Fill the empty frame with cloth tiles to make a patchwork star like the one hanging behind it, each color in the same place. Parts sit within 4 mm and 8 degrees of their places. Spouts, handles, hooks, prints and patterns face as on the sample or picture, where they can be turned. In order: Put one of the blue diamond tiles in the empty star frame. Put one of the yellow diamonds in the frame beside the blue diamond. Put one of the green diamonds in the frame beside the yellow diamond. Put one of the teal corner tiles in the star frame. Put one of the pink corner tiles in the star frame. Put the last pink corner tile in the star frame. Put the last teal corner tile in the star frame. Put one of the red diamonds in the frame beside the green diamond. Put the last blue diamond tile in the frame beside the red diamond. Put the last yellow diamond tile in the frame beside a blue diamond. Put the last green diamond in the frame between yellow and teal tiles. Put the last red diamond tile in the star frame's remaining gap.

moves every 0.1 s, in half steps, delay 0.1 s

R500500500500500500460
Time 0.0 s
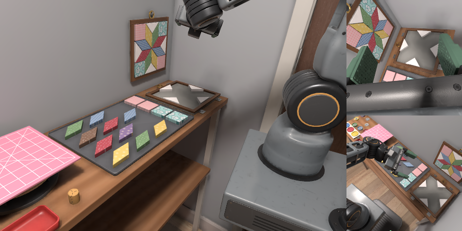C528 R522528442507533594596522485094e592476374

R497502500497502500460
R493504502493502502460
R477512503482506502460
R462526505465514502463
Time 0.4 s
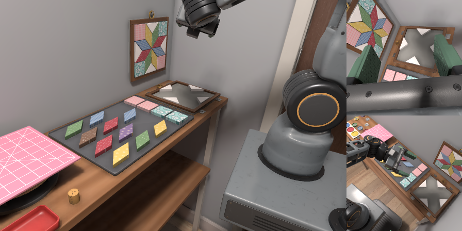C528 R521528442508537593596522483078e592476375

R444546504448518505500
R434564503437520508500
R428574503434520511500
R424582502431518514500
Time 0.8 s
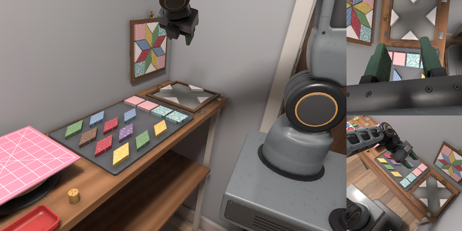C528 R509539443517570569591515463045e577476379

R422588500430516518500
R424592499431516523500
R426588499438514524500
R432580499447512524500
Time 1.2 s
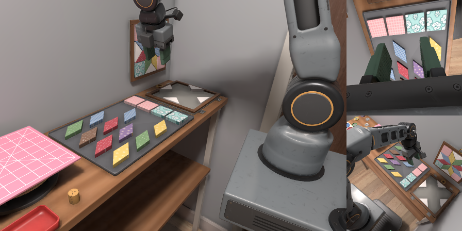C528 R492558443511596525585504447045e558481390

R452558498461508518500
R473534499478506512500
R490514499490502507500
hold
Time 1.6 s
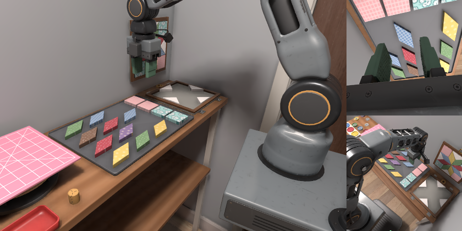C528 R483569444500600501581500442045e548487400

R500502500
hold
hold
R498502496
R493508490501500501500
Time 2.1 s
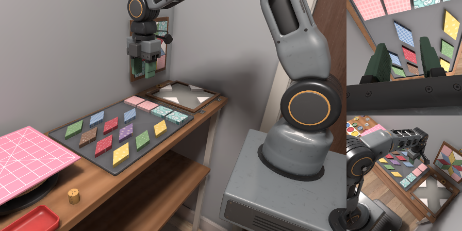C528 R483569444500600500582500442045e548488400

R483526483
R474550475501498501500
R470570471
R470582468499498499500
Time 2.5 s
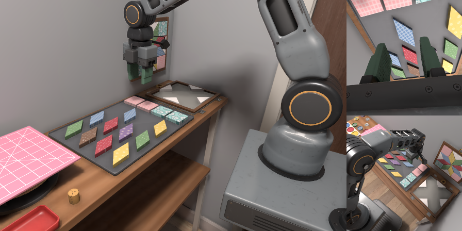C528 R479575440499600501582502443045e545489400

R475576474
R481556482
R493530490500500500500
R498512496
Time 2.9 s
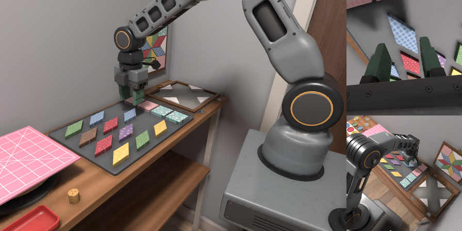C528 R474590435500600500582500443045e537495401

hold
hold
R500500500
R500508500500498500500
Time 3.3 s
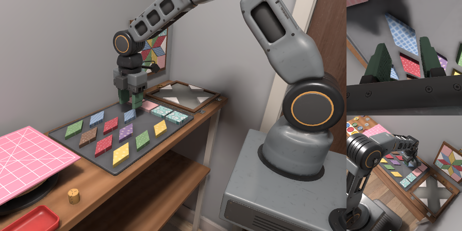C528 R473591434500600500583500444045e537496401

R501518501
R504528501500498500500
R504532501500498500500
R503528500
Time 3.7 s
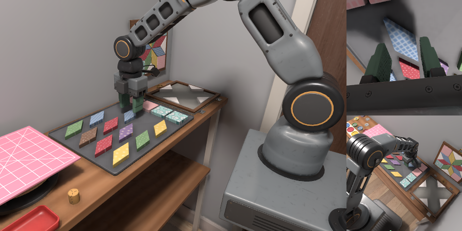C528 R474596434500600500583500445045e536497402

R500520500
R500510500
hold
hold
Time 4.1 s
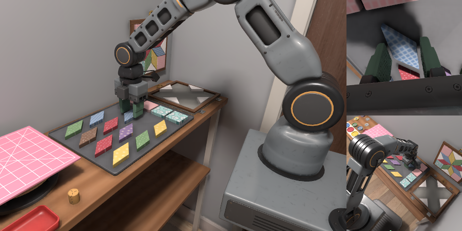C528 R474600434500600500584500445045e534499403

R500500500
R500500500500500500488
hold
hold
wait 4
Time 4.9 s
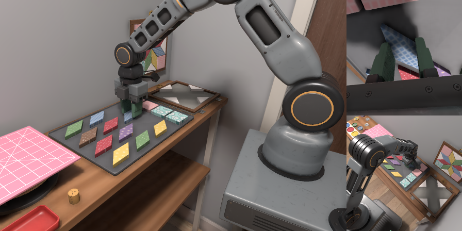C528 R474600434500600500584500445033e534499403

hold
R500500500500500500505
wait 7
R500500500500500500492
hold
hold
hold
hold
hold
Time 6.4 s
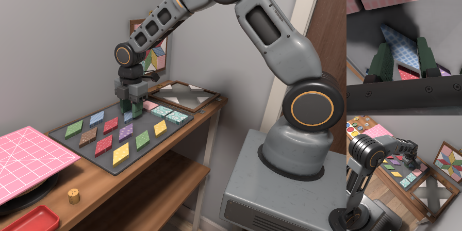C528 R474600434500600500584500445038e534499403

hold
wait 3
R500500500500500500505
hold
hold
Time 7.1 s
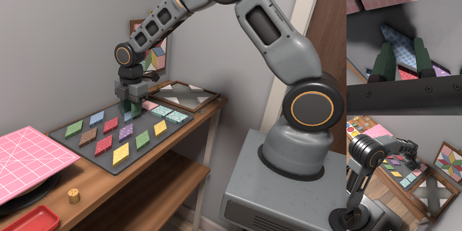C528 R474600434500600500584500445030e534499403

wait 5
R500500500500500500492
hold
hold
hold
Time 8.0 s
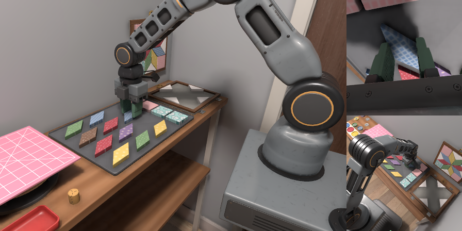C528 R474600434500600500584500445035e534499403

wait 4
R500500500500500500505
hold
hold
hold
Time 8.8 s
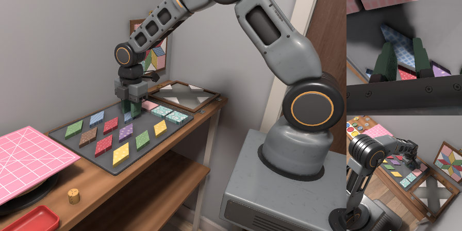C528 R474600434500600500584500445027e534499403

hold
hold
hold
hold
R500500500500500500493
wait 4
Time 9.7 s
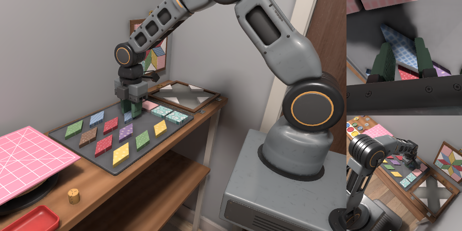C528 R474600434500600500584500445030e534499403

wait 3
R500498500500500500505
hold
R500500500
hold
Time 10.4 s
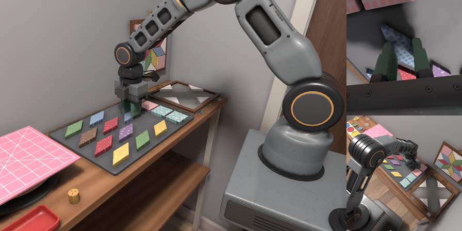C528 R474600434500600500584500445030e534499403

hold
hold
R500492500
R500482500
R500470500
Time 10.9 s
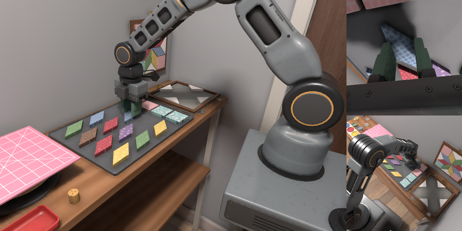C528 R474599434500600500584500445030e534499403

R500460503
R503454506500502500500
R510452513500504500500
R525460526499512499500
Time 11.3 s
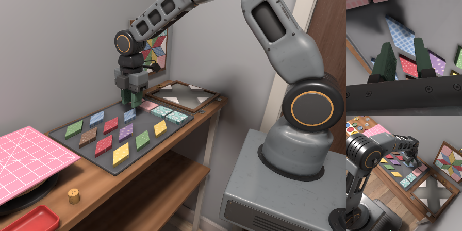C528 R475590435500600500583501444030e537495401

R539470543499518499500
R552484558500526500500
R562494568500530500500
R569500572500532500500
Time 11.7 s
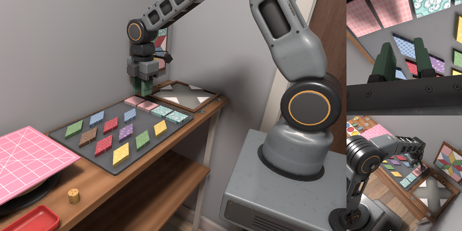C528 R484584445500600500574500432030e543492403

R569500575500532500500
R569500575501532499500
R568500576501534499500
R567502575500534500500
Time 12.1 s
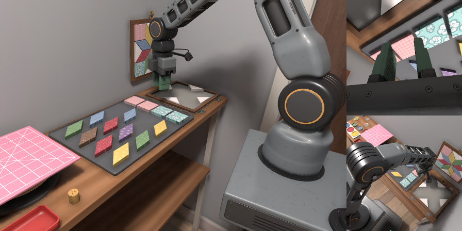C528 R499585461500600500555500417030e549491409

R568502574500532500500
R567504572501532499500
R564504569501530499500
R552504558500524500500
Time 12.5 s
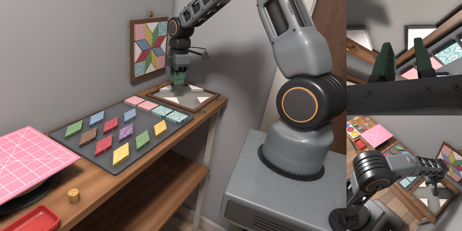C528 R513585477500600500533500406030e555492416

R541502544500520500500
R523504525501512499500
R510502513501506499500
R503500506
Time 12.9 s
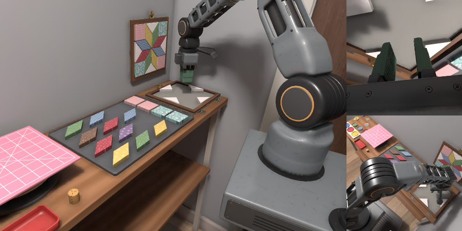C528 R521586485500600500522500402030e558495421

hold
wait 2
R499500499500500500515
R496500496500498500500
R486500483500492500500
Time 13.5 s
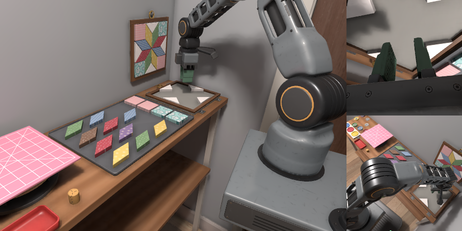C528 R521586486500600500521500402030e558495422

R471500467500486500500
R449500443500476500500
R429500424500468500500
R417500410500462500500
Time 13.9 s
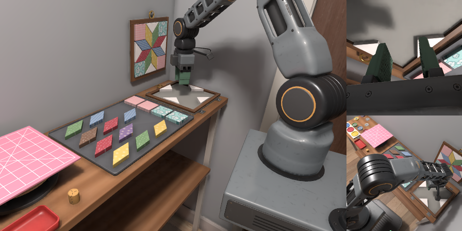C528 R515586479500600500531500405045e555493418

R415500407499460501500
R413502406499458501500
R413506406500458500500
R413510406500460500500
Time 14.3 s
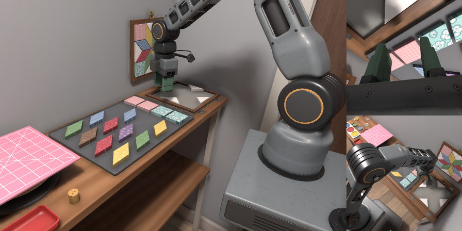C528 R496586459500600500557500418045e549492410

R416516408499460501500
R425518420499464501500
R438516435499472501500
R461512457500482500500
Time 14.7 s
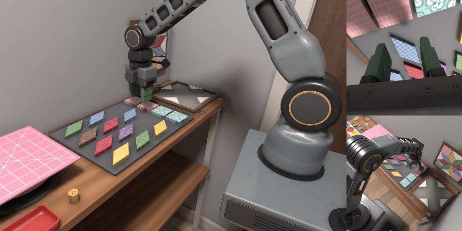C528 R479589440500600500579500438045e540494403

R480508478500490500500
R493504493
hold
hold
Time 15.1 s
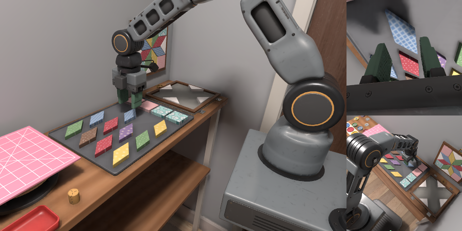C528 R473591433500600501584500446045e537496401

hold
hold
R499510499
R500520497
R498532496
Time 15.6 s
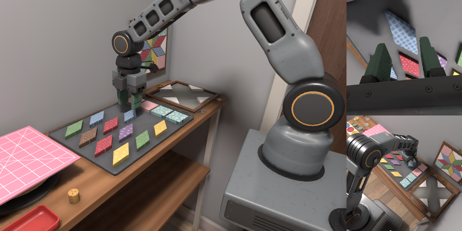C528 R473592433500600500584500445045e536496401

R499538499
R499540499
R500534500
R501524499
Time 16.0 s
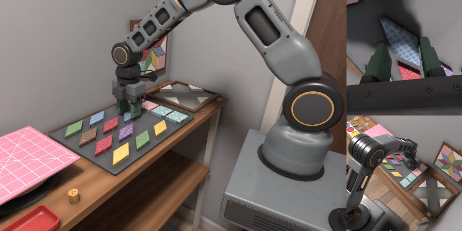C528 R472600433500600500584500445045e533499402

R500514500
R500506500
hold
hold
R500500500500500500491
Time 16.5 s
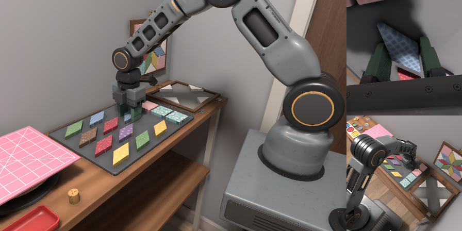C528 R473603433500600500584500445045e532501403

hold
hold
hold
hold
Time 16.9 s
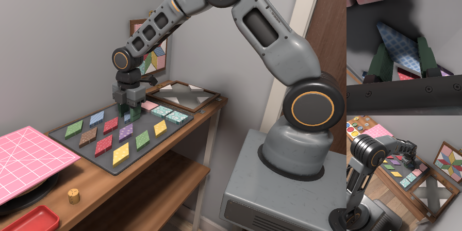C528 R473603433500600500584500445039e532501403

R500502500500500500496
hold
hold
R500496500
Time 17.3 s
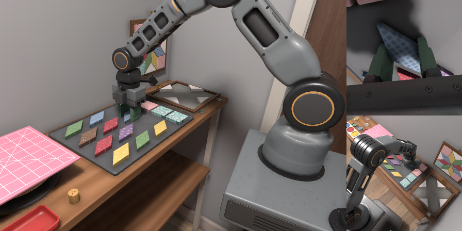C528 R473603433500600501584501445039e532501403

R500488500
R499478501
R500470503
R504466504
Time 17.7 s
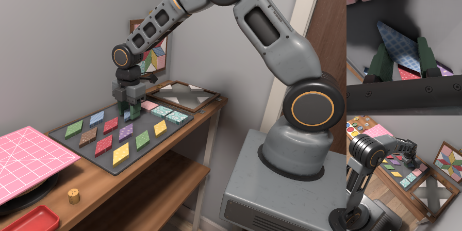C528 R472600433500600500584500445039e533500402

R509466508500502500500
R519472518499508499500
R530480532499512499500
R545488546500518500500
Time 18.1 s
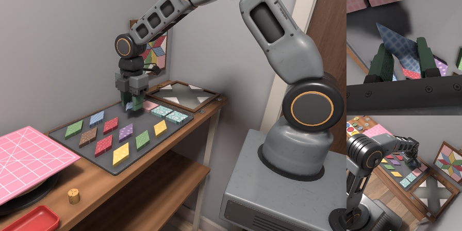C528 R475593436500600500582500442036e536496402

R553494554500520500500
R536500537500514500500
hold
hold
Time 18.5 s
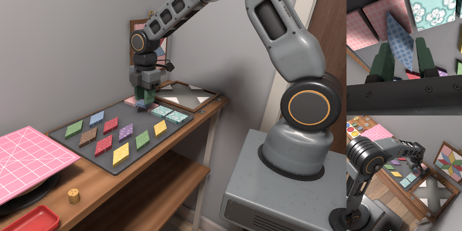C528 R484592445500600500575500434035e541494405

R500500500
hold
hold
hold
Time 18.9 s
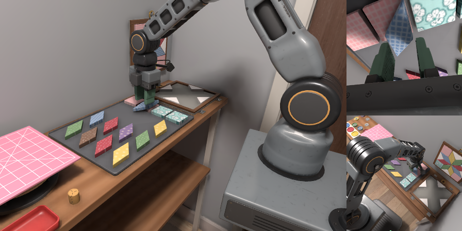C528 R484592445500600500575500434035e541494406

hold
R500502503500500500510
R500504506
R502508510500498500500
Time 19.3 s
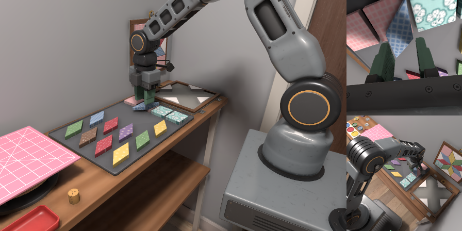C528 R484592445500600500575500434035e541494406

R503510511
R503508508500498500500
R502506507500498500500
R502510504
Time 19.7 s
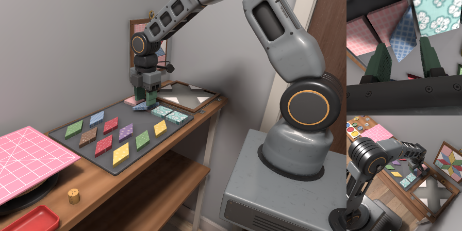C528 R484594447500600500576500435045e541495407

R500518503
R500520500
R500520500
R500516500
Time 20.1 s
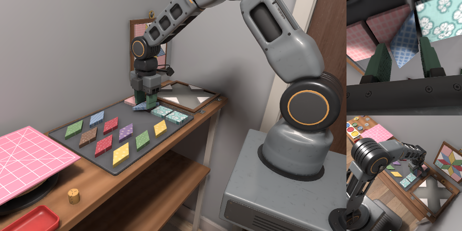C528 R484598447500600500576500435045e540497408

R500512500
R500506500
hold
hold
